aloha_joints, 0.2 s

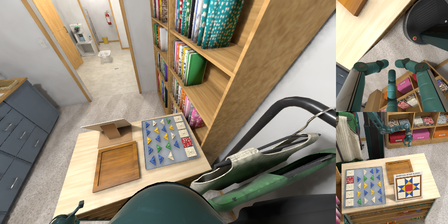R joints -97 17 89 -37 -88 -117, 91 431 940, 1 1 -100, -87 -50 -1, 17, tips 0 -18 151, 14 8 150, -14 8 150. Torso joints 811. Base. Camera 109 -2 1707, 69 -1 -72, -2 -100 0
[-1.701, 0.305, 1.549, -0.643, -1.540, -2.047, 0.12, 0.000, -0.018, 0.151, 0.014, 0.008, 0.150, -0.014, 0.008, 0.150, 0.811, 0.000, 0.000, 0.000]

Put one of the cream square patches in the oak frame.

[-1.643, 0.179, 1.718, -0.681, -1.638, -2.008, 0.00, 0.000, -0.007, 0.146, 0.001, 0.000, 0.143, -0.001, 0.000, 0.143, 0.811, 0.000, 0.000, 0.001]
